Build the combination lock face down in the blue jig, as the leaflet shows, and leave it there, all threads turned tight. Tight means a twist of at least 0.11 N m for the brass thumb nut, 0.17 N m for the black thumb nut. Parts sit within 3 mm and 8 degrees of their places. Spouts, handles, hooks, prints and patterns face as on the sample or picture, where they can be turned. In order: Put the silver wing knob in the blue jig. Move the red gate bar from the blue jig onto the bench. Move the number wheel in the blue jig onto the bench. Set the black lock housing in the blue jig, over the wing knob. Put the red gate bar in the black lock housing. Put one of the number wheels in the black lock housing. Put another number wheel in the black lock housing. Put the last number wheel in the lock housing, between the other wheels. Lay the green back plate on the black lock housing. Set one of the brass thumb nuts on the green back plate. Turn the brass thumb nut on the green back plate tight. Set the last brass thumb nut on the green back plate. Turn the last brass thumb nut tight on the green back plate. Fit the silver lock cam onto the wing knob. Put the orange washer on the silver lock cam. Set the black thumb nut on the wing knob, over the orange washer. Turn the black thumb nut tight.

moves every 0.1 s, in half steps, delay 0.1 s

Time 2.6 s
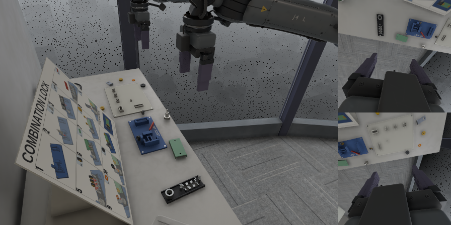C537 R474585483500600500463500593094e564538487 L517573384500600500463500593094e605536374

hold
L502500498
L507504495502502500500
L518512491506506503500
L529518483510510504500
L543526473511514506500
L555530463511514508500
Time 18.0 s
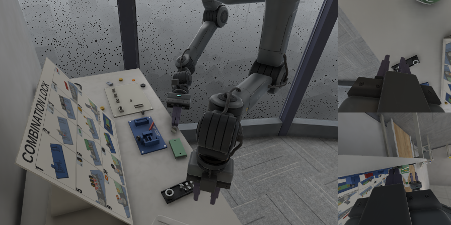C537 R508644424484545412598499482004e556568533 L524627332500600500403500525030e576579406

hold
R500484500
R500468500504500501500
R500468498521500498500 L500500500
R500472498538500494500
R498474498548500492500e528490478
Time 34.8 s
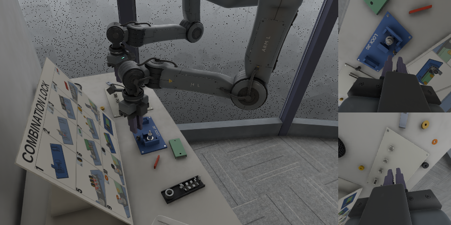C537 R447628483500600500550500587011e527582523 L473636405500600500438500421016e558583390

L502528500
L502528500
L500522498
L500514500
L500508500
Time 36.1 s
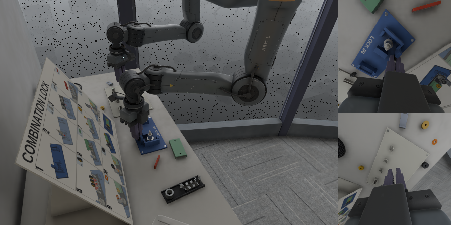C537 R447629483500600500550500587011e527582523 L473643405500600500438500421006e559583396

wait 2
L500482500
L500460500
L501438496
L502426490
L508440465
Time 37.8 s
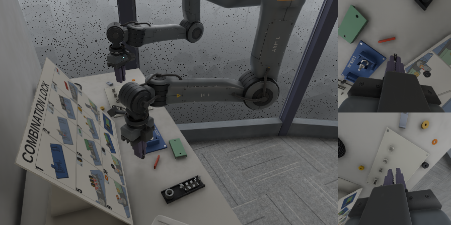C537 R447628483500600500550500587011e527582523 L479640379500600500438500421006e564583392

L500522500
L500512500
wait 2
L500502500500500500510
L500502500500500500506
hold
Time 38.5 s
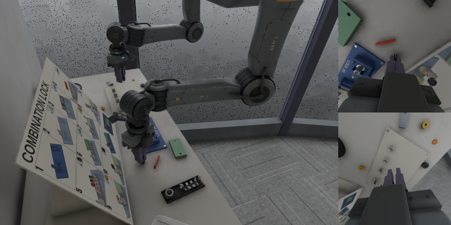C537 R447629483500600500550500587011e527582523 L479645379500600500438500421006e563583396

hold
hold
hold
hold
hold
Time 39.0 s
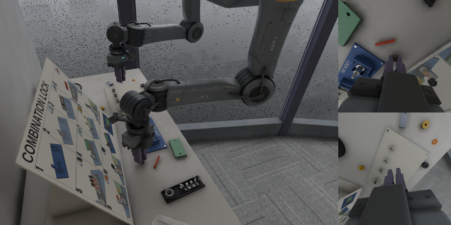C537 R447628483500600500550500587011e527582523 L479645379500600500438500421012e563583396

hold
hold
hold
hold
L500484500
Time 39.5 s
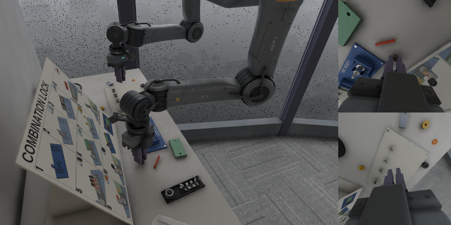C537 R447628483500600500550500587011e527582523 L479645379500600500438500421012e563583396

L500468498500502500540
L505452495500508500540
L512446490500520500540
L524460480500544500537
L538482470500564500500
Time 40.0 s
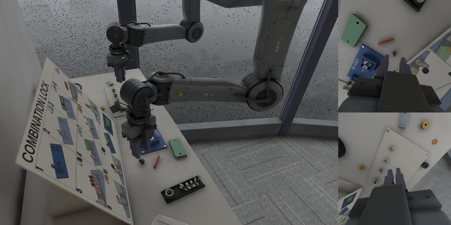C537 R447628483500600500550500587011e527582523 L481634377500600500429500429040e566583389

L547494465500576500500
L547498464500582500500
L545498461500582498500
L547498464500582498500
L547498464500582500500
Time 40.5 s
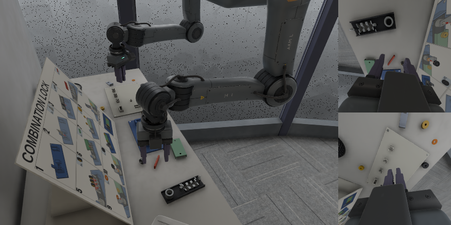C537 R447628483500600500550500587011e527582523 L493632367500600500400500496055e577582394

L547498464500584500500
L547498462500584500500
L545498461500582500500
L545500463500580500500
L542502467500574500500
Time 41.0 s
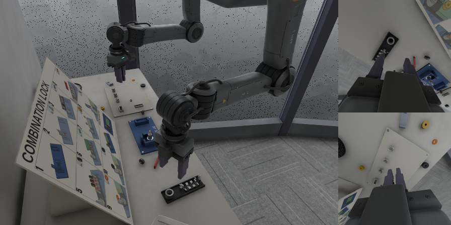C537 R447629483500600500550500587011e527582523 L506632357500600500427500568055e581581406

L530514477498552500500
L514524488498528500500
L507520495500512500500
hold
hold
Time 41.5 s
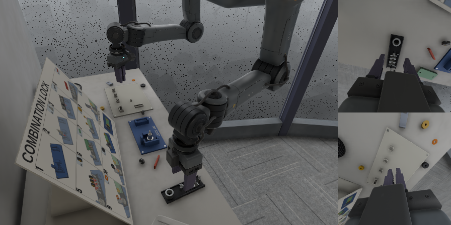C537 R447629483500600500550500587011e527582523 L512636352500600500454500589055e580580412

hold
L500512500
L500528498
L500540498
L502544498
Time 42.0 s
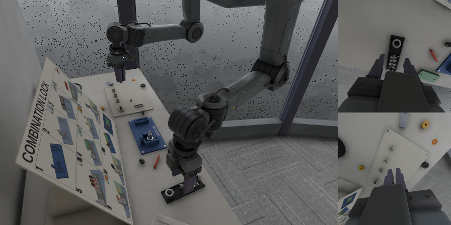C537 R447629483500600500550500587011e527582523 L512640352500600500454500589055e580580412

L502536498
L500526498
L498518500
L500514500
L500508500
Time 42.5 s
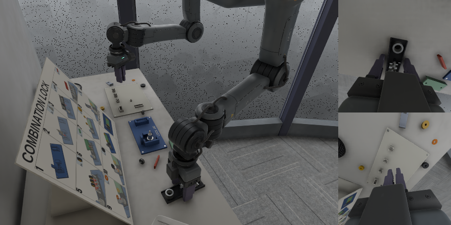C537 R447628483500600500550500587011e527582523 L512648352500600500454500589055e580580411

hold
hold
L500500500500500500480
hold
hold
hold
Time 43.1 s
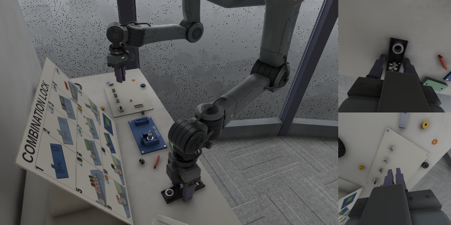C537 R447629483500600500550500587011e527582523 L512648352500600500454500589047e580580411

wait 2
L500498500500500500493
L500498500500500500504
L500500500
hold
L500496500
L500482500
L500466500
